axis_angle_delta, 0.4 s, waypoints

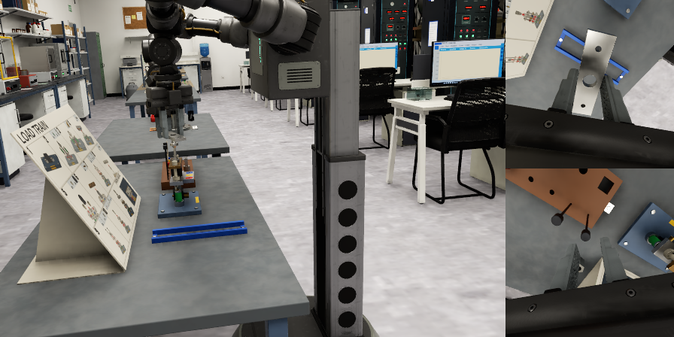R 441 -207 956, 0 0 -100, -72 69 0, 28. L 396 202 1031, 0 0 -100, -94 -35 0, 30. Base. Camera 351 1436 1242, -13 -96 -25, -99 14 -5

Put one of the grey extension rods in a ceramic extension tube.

right position: 0.0 -0.2 -0.4; rotation: -0.80 -0.60 -0.09 0.3
left position: -3.0 -16.2 -0.2; rotation: -0.01 0.00 -1.00 18.8; gripper: 0.0
base: 0.0 0.0 0.0
